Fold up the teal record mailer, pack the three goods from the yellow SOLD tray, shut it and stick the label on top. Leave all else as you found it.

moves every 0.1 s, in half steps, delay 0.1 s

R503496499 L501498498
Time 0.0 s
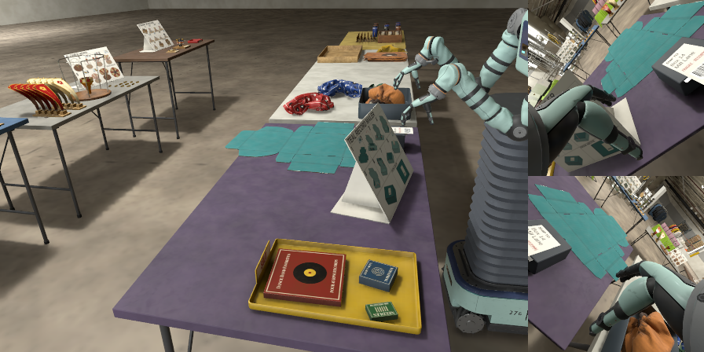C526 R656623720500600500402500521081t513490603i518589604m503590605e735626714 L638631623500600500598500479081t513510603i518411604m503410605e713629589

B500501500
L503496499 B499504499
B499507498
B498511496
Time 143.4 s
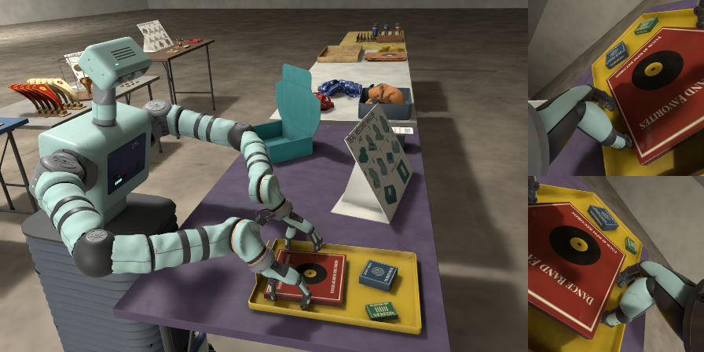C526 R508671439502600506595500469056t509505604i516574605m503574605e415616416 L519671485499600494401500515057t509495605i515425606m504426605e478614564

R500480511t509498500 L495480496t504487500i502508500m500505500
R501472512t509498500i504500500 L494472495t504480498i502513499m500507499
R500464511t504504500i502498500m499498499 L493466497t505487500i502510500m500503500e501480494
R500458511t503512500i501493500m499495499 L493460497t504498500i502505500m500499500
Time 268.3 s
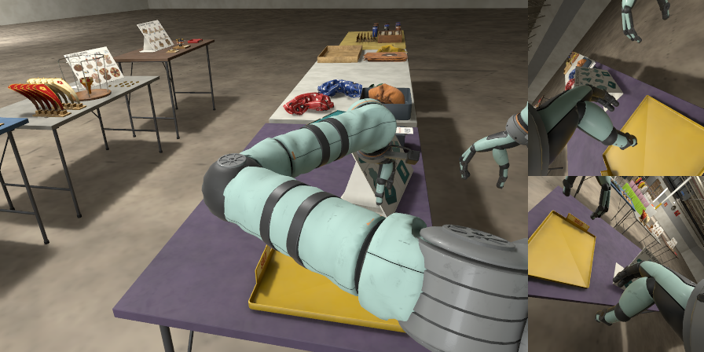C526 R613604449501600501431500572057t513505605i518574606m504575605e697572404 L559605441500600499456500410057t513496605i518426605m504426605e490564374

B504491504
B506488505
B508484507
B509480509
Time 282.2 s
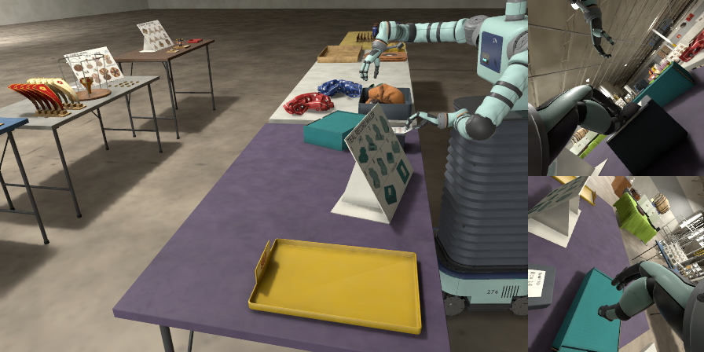C526 R610605701499600501415500447041t513512605i518566605m504566605e671572773 L645653669428566519564575483000t513464603i518457605m502456604e677625585

R493514515500502500500 L480466504
R493516516500504500500 L483464503e479482502
R491520520500504500500 L487462505
R491522520500504500500 L489458504
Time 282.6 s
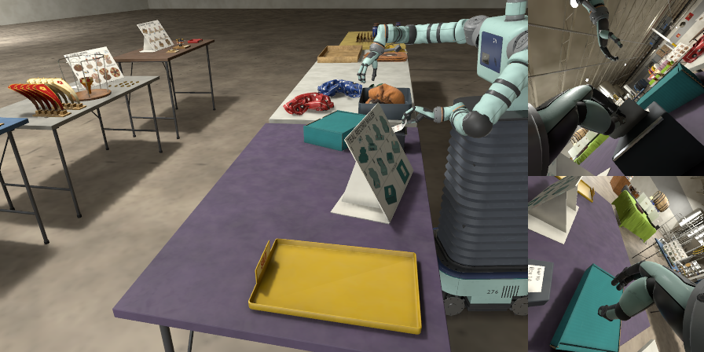C526 R608608704499600501414500449041t513512605i518566605m504566605e673574774 L641646670428567519565574483000t513463602i518457605m502456605e674622585

R492524523 L490456502t505471482i497527483
R491526525500504500500 L488454501
R489526526500506500500 L490450502e482480501
R488528527 L495446502e482480501
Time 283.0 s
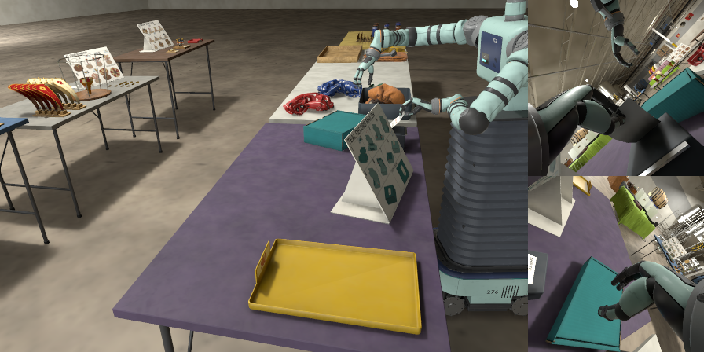C526 R605615710500600500412500452041t513512605i518566605m504566605e675578776 L638636671428567519565574483000t513463602i518457605m502456605e670618585

R488530527500504500500 L498444499e487486501
R488532527500506500500 L494456504499502502500
R487532529502506501500 L482476512499504502500
R485530528501504503500 L463488523502508501500
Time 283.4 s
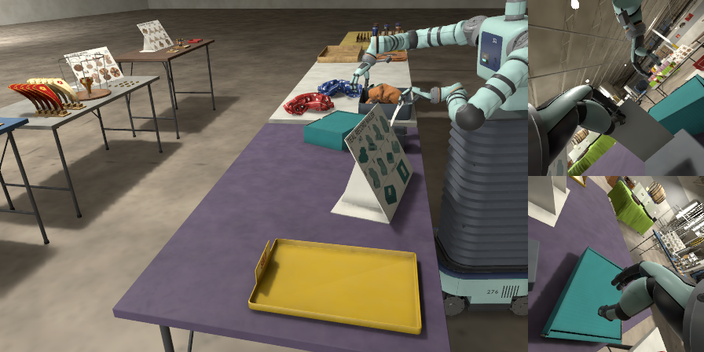C526 R602623717500600500411500455041t513512605i518566605m504566605e677582777 L636626672428567520564574482000t513463602i518457605m502456605e667615586

R487530529499504502500 L445494535502514501500e459452513
R487530529500506500500 L429496545501518503500e452438518
R488528527500506500500 L420494552501518503500t504472482i497527482m502514491e454434525
R489524524500504500500 L416494555500520500500e457436531
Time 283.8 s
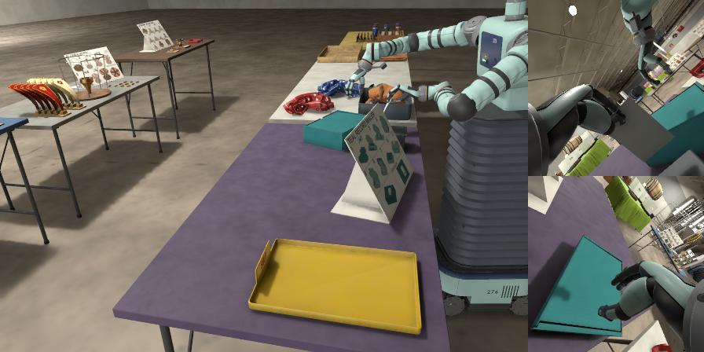C526 R598630723500600500409500458041t513512605i518566605m504566605e679585778 L622626681430565527561576476000t513463602i518457605m502456605e658603590

R490522522500504500500 L415496554500522500500e462440536
R491522520 L415494554502522501500e469444541
R492520518502504501500 L415494554502520501500e476452548
R492518518502504501500 L413494553500520500500e482460555
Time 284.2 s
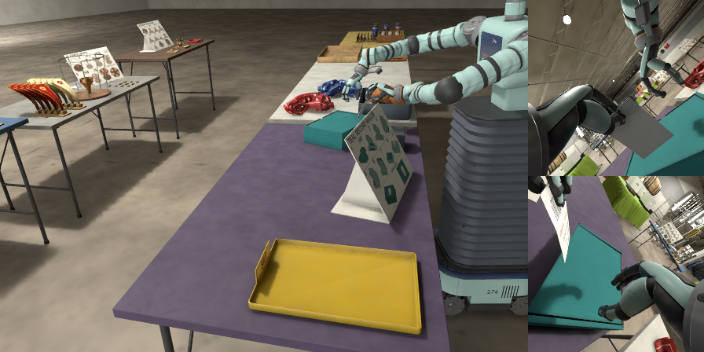C526 R596635728500600500408500460041t513512605i518566605m504566605e679587777 L605625692434565537557576469000t513463602i518457605m504456605e652594597

R493518516500504500500 L415496554500522500500e487470564
R493518516 L421496550501520503500e494480567
R495516515499502502500 L430494543501518503500
R498508510499502502500 L450494528500512500500
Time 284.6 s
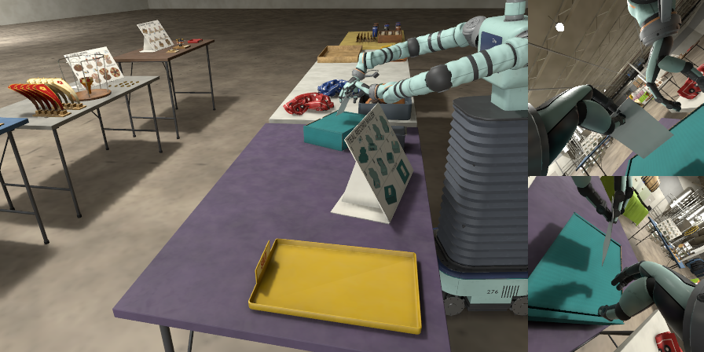C526 R594641733500600500407500463041t513512605i518566605m504566605e679590777 L584625706439564548550577460000t513463602i518457605m504456605e649587614

R498500504 L480496511
L497496501
hold
hold
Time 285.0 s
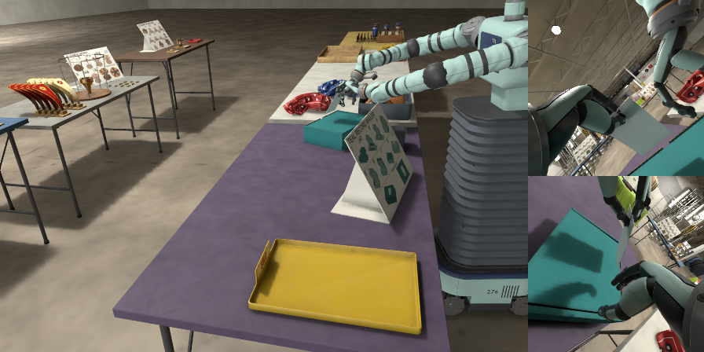C526 R593642734500600500407500464041t513512605i518566605m504566605e679590777 L579625709441564550549577458000t513463602i518457605m504456605e650588617

R503498499 Lt504473483
hold
R498498495 L500506500
R492498488 L494522504
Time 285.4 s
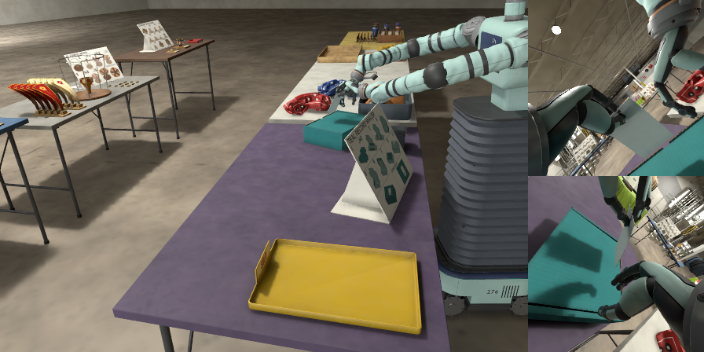C526 R593642734500600500407500464041t513512605i518566605m504566605e680590777 L579625709441564550549577458000t513463602i518457605m504456605e650588618

R488500482 L495532502
R485502480 L505534494
R483502479 L517532486
R482502477 L527528479
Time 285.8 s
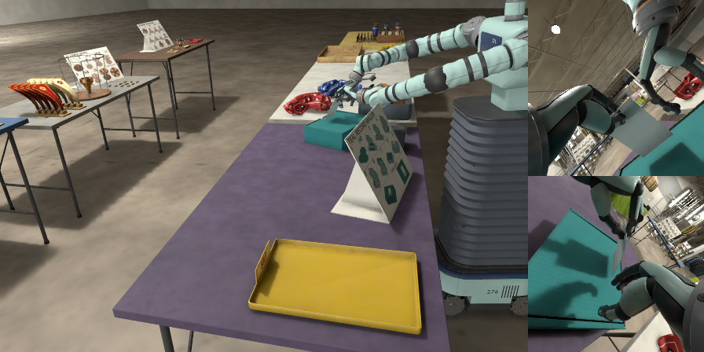C526 R589643730500600500407500464041t513512605i518566605m504566605e676591772 L579633709442564550549577458000t513463602i518457605m504456605e653594620

R480502476 L528526475
R479504473 L527528475e505514480
R479504473 L525530478
R477504472 L522532481
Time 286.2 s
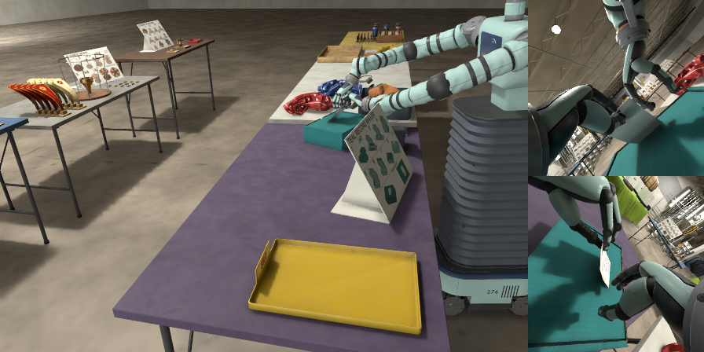C526 R585644726500600500407500464041t513512605i518566605m504566605e672592768 L583639705441564550549577458000t513463602i518457605m504456605e653597615

R478506471 L520536485
R478506471 L514536489
R475508467 L510528491
R471512463 L507516494
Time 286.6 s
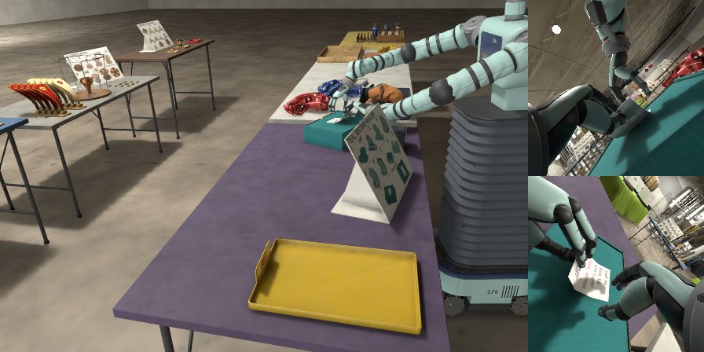C526 R580646720500600500407500463041t513512605i518566605m504566605e667593760 L587647702441564550549577458000t513463602i518457605m504456605e656602614

R474514469 L503504497t504473484i497527482m500515490
R487520479
R498522490
R502522496
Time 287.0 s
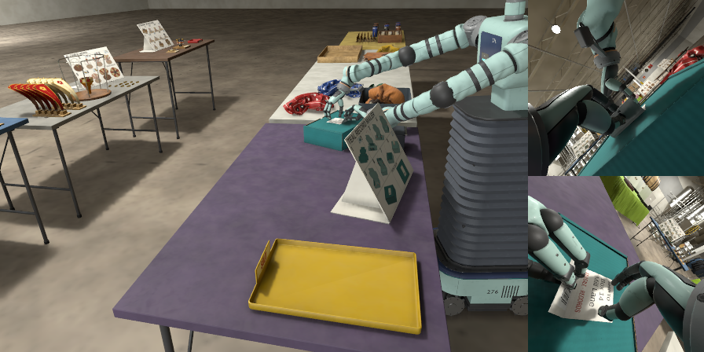C526 R574651714500600500407500464041t513512605i518566605m504566605e663594749 L587650702441564550549577458000t513463602i518457605m504456605e656604614

R504518500
Rt500502500
hold
hold
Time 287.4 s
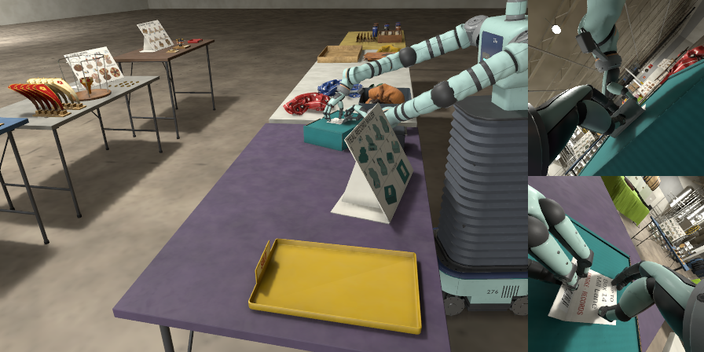C526 R574652713501600500407500464042t513512604i518566605m504567605e663595747 L588650701441564550549577458000t513463602i518457605m504456605e657604615

Rt500502500 Lt502485493i498515492m500508495
Lt500501500i500501500m500501500
Rm500500501 Li500499500m500499500
Rt500503501 Lt500501500i500498500m500498500
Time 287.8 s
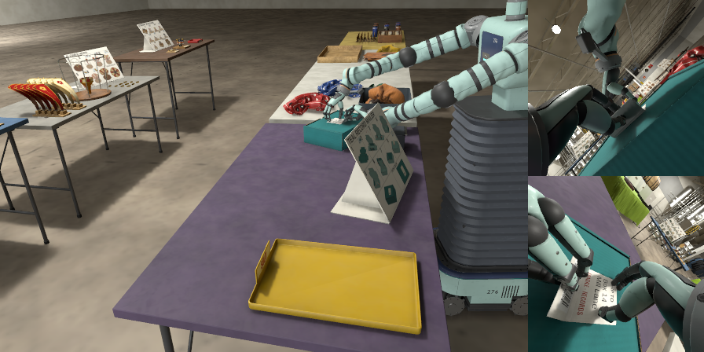C526 R574652713500600500407500464042t513511604i518566605m504566605e663595747 L588650701441564550549577458000t513465603i518456605m504456605e657604614

Lt500501500i500498500m500498500
Lt500502500i500497500m500497500
Lt500507500i499493500m500494500
Rt500503500 Lt500509501m500494500
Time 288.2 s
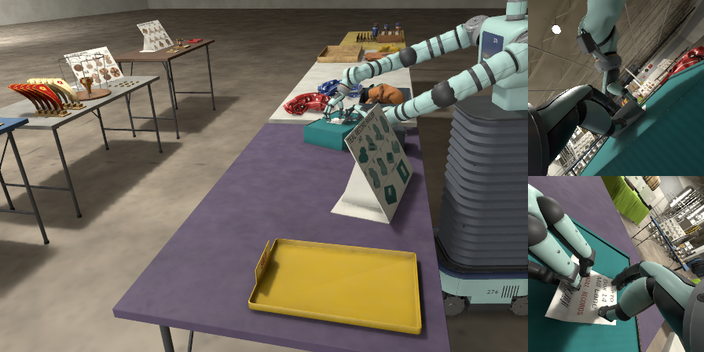C526 R574652713500600500407500464042t512512605i518566605m503566605e663595747 L588650701441564550549577458002t513467603i518454605m504453605e657604614

Rm500499500 Lt500510501i500495500
Lt500508501
L504498495t500506501i500499500
Rt501504500 L515498487
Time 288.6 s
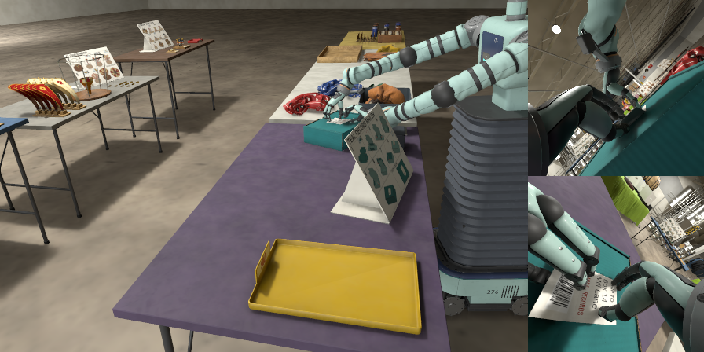C526 R574652713501600500407500464042t512512604i518566605m503566605e662595747 L588650701441564550549577458017t513477604i518448605m504448605e656604614

Rm500499501 L528496475t500503501
L540494465e496496446
Rt495507500m500501500 L545488459t500503501
Rt492508500 L548482456
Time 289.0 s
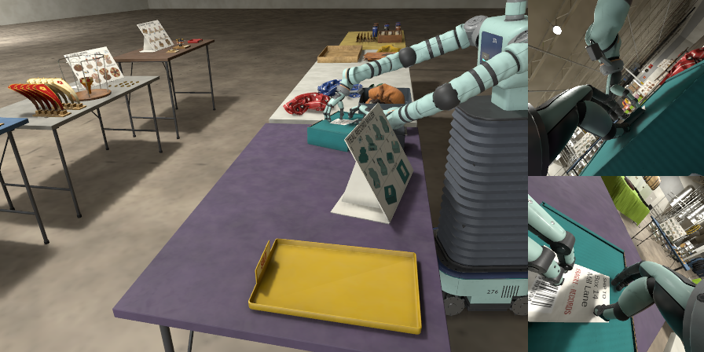C526 R574652713501600500407501464044t520509605i518566605m503565606e662595747 L595649695441564550549577458018t515478605i518448605m504448605e656604604

R502516505501500503500t490509500 L540482465t498501500
Rt490509500 L522486479500502500500t497500499
Rt492506499 Lt497499499
Rt493505499 Lt498498499
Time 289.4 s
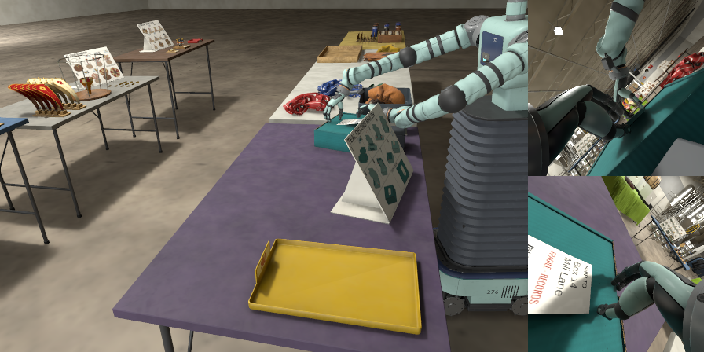C526 R574653713501600500407501464040t514514605i518566605m503566605e662595746 L601647690441564550548577458018t512478605i518448605m504448605e656603596

R502514505t493504499 L497500501
Lt500498500
hold
Lt501498500
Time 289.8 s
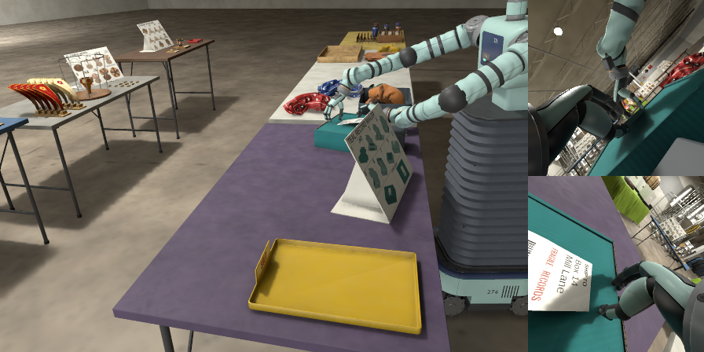C526 R574653713501600500407501464040t514514604i518566605m503566605e663595746 L601647690442564550548577458016t511476604i518448605m504448605e656603596

Rt493504499
Rt492503499 L497500503t501499500
hold
hold
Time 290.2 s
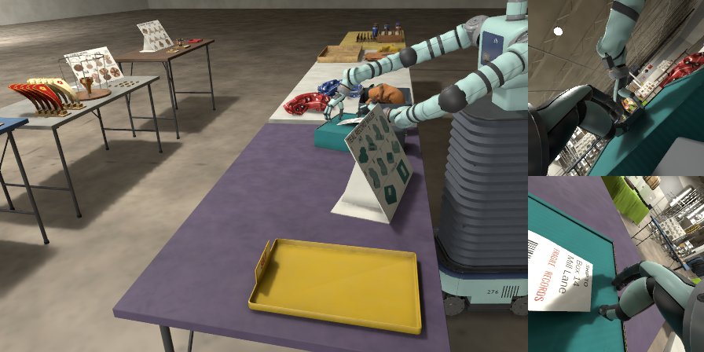C526 R574653713501600500407501464040t513514604i518566605m503566605e663595747 L600647690442564550548577458015t512475604i518448605m504448605e656603596

Lt501500500
Rt493502500
R501510507
R502496505t494501500
R504482502i500501500
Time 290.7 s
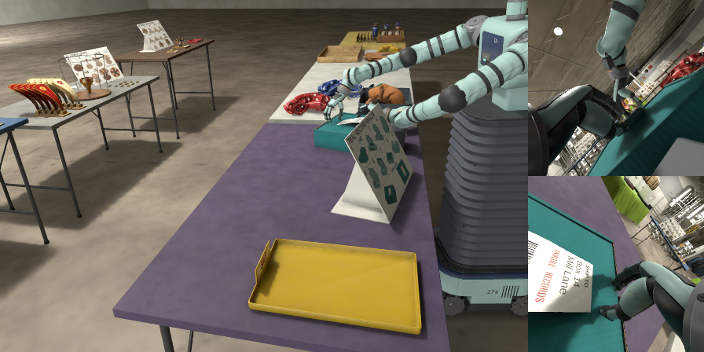C526 R574653713501600500407501464039t512514604i518566605m503566605e663595747 L600647690442564550548577458014t513475604i518448605m504448605e656603596

R508474493499498502500t499499500 Lt500501500
R520476480499494502500t505498500
R536484464499488502500t506498500
R545492452500482500500i500499500
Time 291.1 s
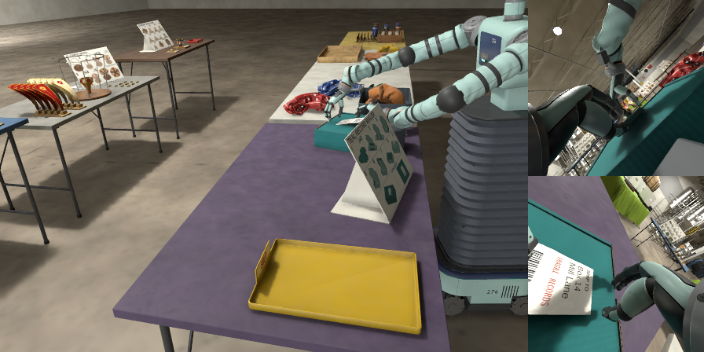C526 R576649710500600500408500461040t509514604i518567605m503566605e664595751 L600647691442564550548577458015t513475604i518448605m504448605e656603596

R539498461501484498500
R526502472500490500500
R514510484500494500500
R507520494
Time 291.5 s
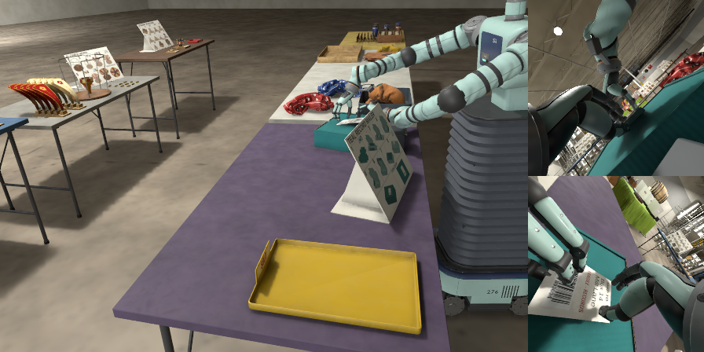C526 R583649703499600500412500453041t512513604i518566605m503566605e665596753 L600647691442564550548577458015t513476604i518448605m504448605e656603596

R504522500 Lt499500500
R504518500
R504514500
Rt501500501 L501500498
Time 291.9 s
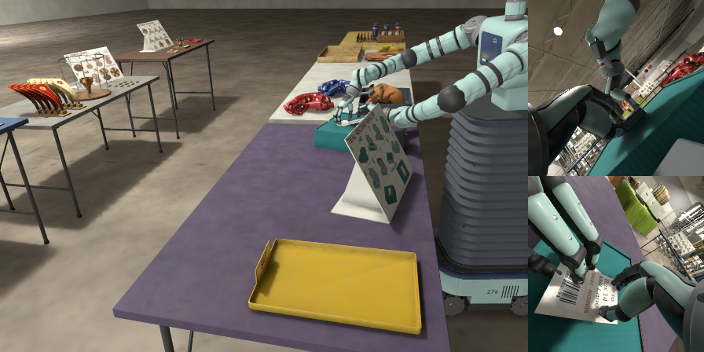C526 R583652702500600500412500452041t512513604i518566605m503566605e666598752 L600647691442564550548577458015t513475604i518448605m504448605e656603596

R502514501t501499501m500499500 L502500496
L505500494t500499500
L511498490
Ri500501500 L517498486
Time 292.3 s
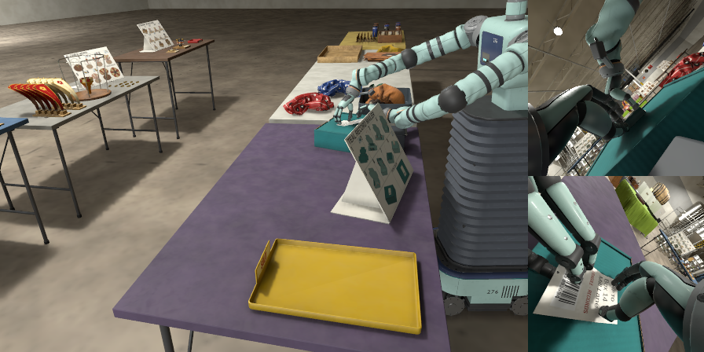C526 R583652702500600500413500452041t513512604i518565605m503566605e665598751 L601647690442564550548577458014t513475605i518448605m504448605e657604595

L517498486
L510498491
L504498495e497496497
L503500499e496494500
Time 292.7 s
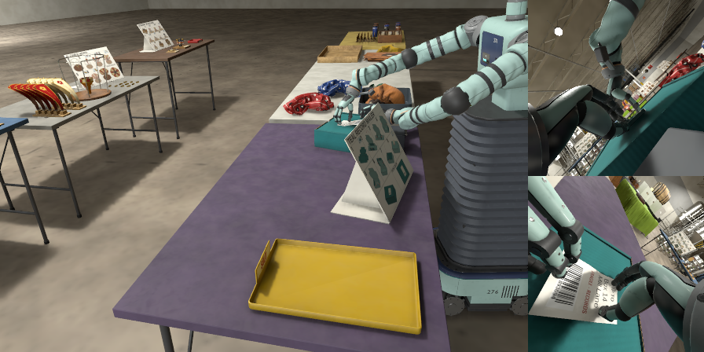C526 R583652702500600500412501452041t513512604i517566605m503566605e665598751 L604647688442564550548577458014t513474605i518448605m504448605e657604592

Rt501500501
L500498500
Ri501501501
hold
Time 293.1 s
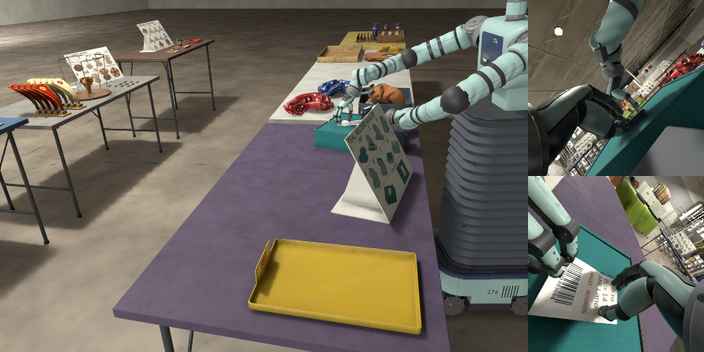C526 R583652702501600501413501452041t513513605i518566605m503566605e665598751 L604648687442564550548577458014t513474605i518448605m504448605e657603593

L503498499
L507498494
L511498490
L515498487
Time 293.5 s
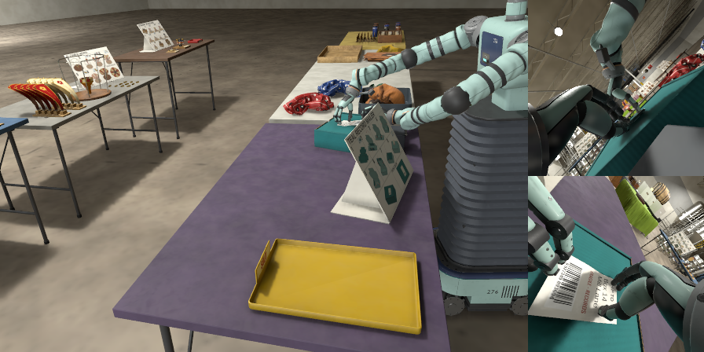C526 R583652702500600500412500452041t513513605i518566606m503566605e665598751 L605647686442564550548577458014t513474604i518448605m504448605e657604591

L517496486
Ri500502500 L516498488
L513498490
L508498493
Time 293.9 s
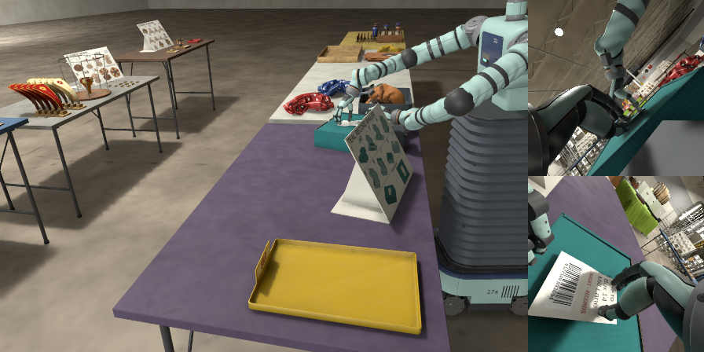C526 R583652702500600500412500452041t513513605i518566606m503566605e665598751 L609647684442564550548577458014t513474605i518448605m504448605e658604588

Rt500500499
Ri500502499
L502498501
hold
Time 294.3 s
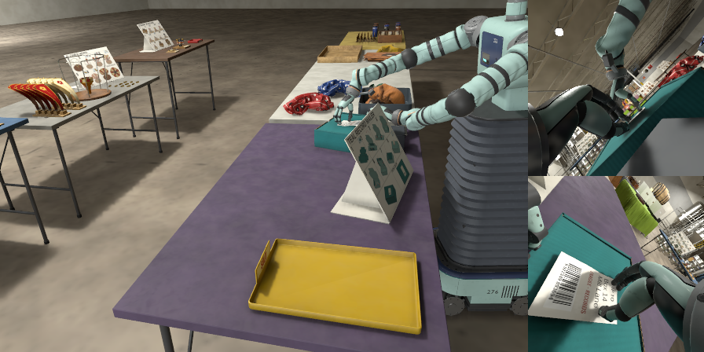C526 R583652702500600500412500452042t513512604i518567605m503566605e665598751 L610647683442564550548577458014t513474604i518448605m504448605e659604587

Rt500500501
L501498498t500503500i500497500m500497500
Ri499500501 L515492487t500508500i500491500m500491500
Ri500499501 L531486474t500510500i500490500m500490500
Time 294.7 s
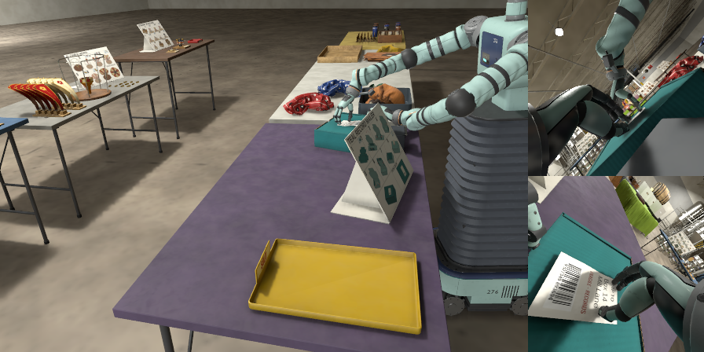C526 R583652702500600500413501452042t513512604i518568605m503566605e665598751 L610647682442564550548577458018t512476605i518446605m504446605e659604586

R504510502m500501500 L534482467t500507500e508488462
R504504502t500501501i500498500 L532482468500498500500e507486466
R504488500 L528480471497494497500
R508474497 L525478474494488493500
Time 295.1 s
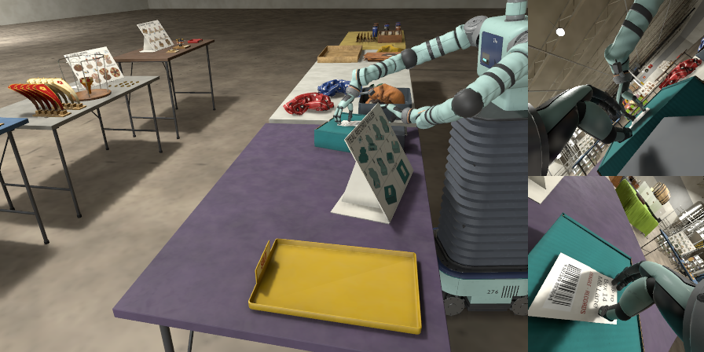C526 R584652702500600501413501452041t512513605i518566605m503566605e665597752 L618643675442565548550576458034t512484605i518437605m504437605e661601577

R525476487499502502500 L524476476493484490500
R542488475t500500499e508498517 L524476476494482489500
R536498479 L520478476492480488500
R521508487 L515482481491482490500
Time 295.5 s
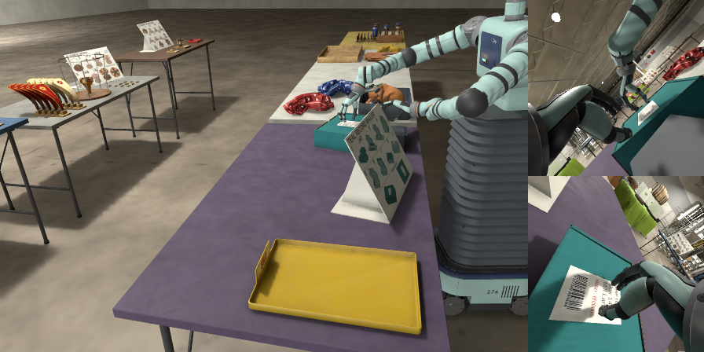C526 R590649698499600500412500452040t512513605i518566605m503567605e667597756 L622639669442573537562569462035t512484605i518437605m504437605e663601573

R509520495 L510488487494486493500
R503526497 L508492493496490494500
R503516499 L504494495497494497500
R504510502
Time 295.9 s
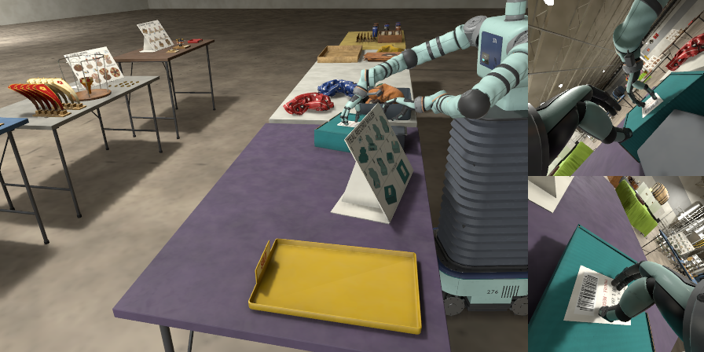C526 R591652697500600500412500452041t512512604i517566605m503567605e667598755 L624637666443576529568564465035t512484605i518437605m504437605e664601573

R502506501
R502500501t501500501
R504486502t502500501
R507474499
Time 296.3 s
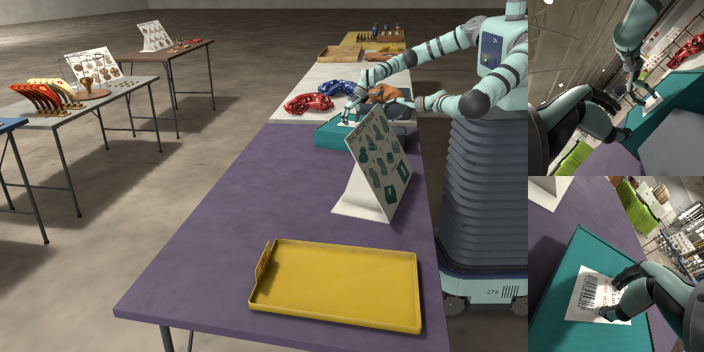C526 R591652697500600500412500452041t512513604i518566605m503567605e667598755 L624637666443577529568564465035t512484605i518437605m504437605e664602573

R526476485
R543488473t499500500
R536502479
R519512487
